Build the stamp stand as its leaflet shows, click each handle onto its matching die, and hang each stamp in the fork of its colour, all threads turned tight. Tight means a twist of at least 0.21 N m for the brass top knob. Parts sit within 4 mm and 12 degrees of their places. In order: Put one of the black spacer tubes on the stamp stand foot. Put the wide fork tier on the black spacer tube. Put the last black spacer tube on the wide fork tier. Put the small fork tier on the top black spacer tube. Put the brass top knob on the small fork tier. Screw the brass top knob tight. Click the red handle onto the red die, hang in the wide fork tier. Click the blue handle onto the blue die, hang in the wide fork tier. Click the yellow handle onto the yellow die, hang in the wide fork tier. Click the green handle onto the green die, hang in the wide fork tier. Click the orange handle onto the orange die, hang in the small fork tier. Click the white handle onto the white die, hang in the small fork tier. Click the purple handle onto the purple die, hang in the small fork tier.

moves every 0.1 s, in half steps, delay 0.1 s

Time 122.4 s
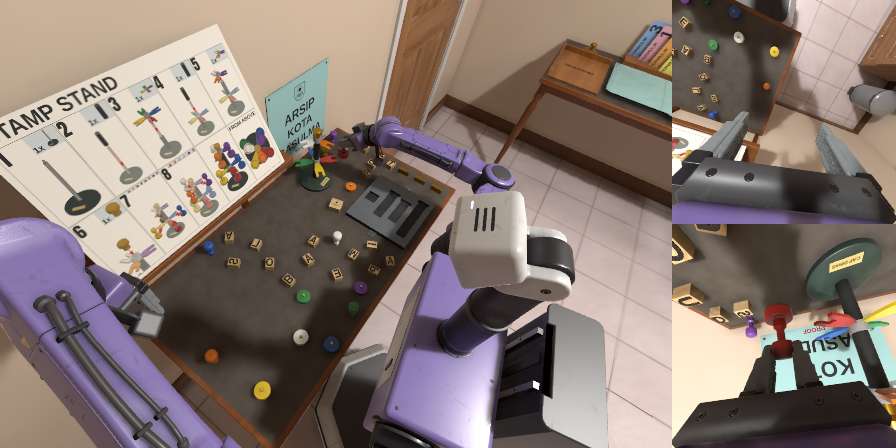C554 R513695481440564548438500422027e620668415 L433621284500600500459500409094e490603235

hold
R499498498
hold
hold
hold
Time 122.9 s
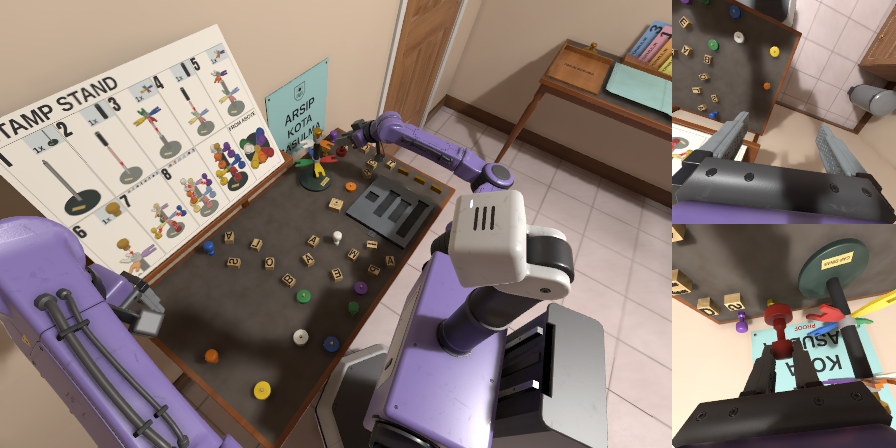C554 R512693481437564544443500418027e619668415 L433621284500600500459500409094e490603235

hold
R502502499
hold
hold
hold
R500500500
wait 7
R500498500
hold
hold
R497506479
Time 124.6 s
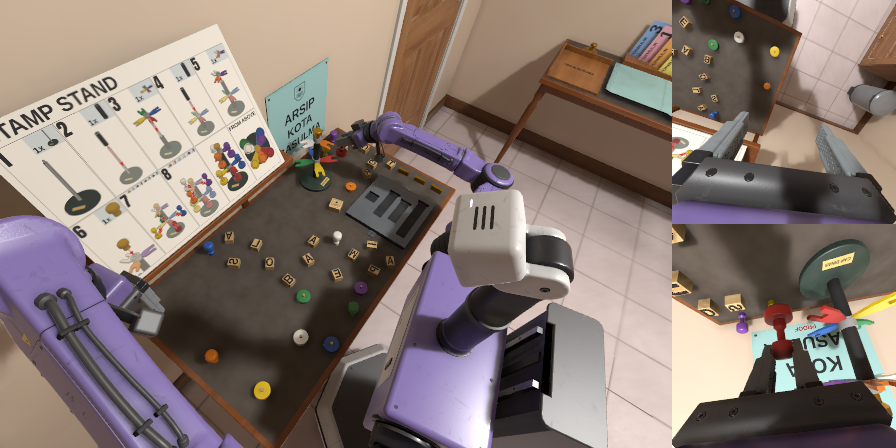C554 R512694481437564544443500418027e619668415 L433621284500600500459500409094e490603235

R493516461
R492524446
R489524443
R481520451
R473514462
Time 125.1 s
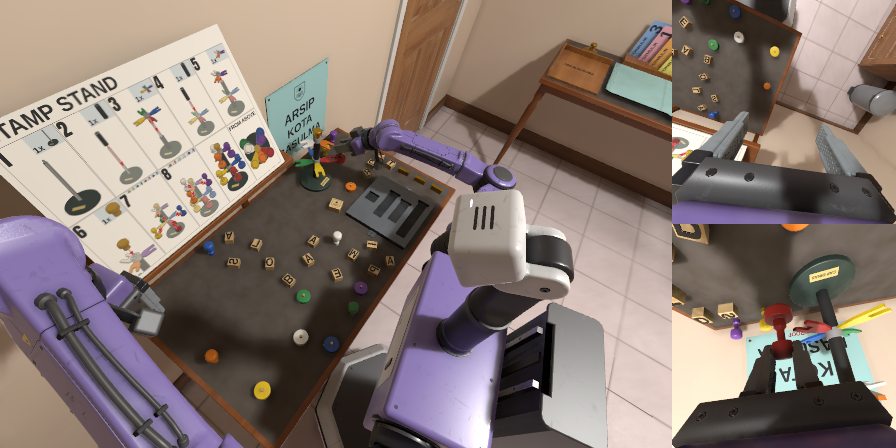C554 R511697474437564544443500418027e621669414 L433621284500600500459500409094e490603235

R467510473
R470506483
R478506491
R487506495
R492506497
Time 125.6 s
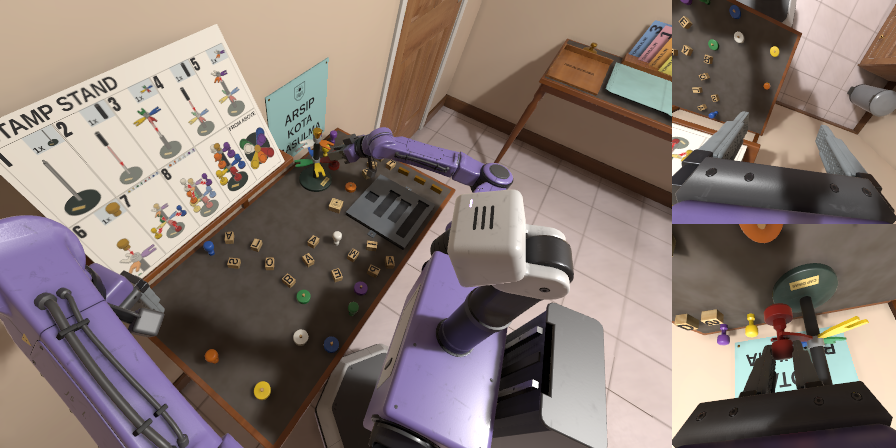C554 R506699469437564544443500418027e619668416 L433621284500600500459500409094e490603235

R497504499
hold
hold
hold
R500500500500500500516
hold
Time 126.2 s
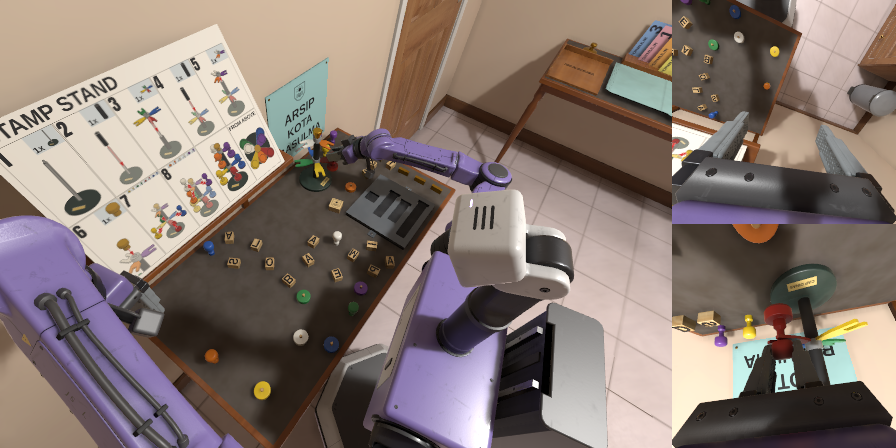C554 R505700468437564544443500418027e618668416 L433621284500600500459500409094e490603235

hold
hold
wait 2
R516478479500498500506
R527460454
R509456422498494501500
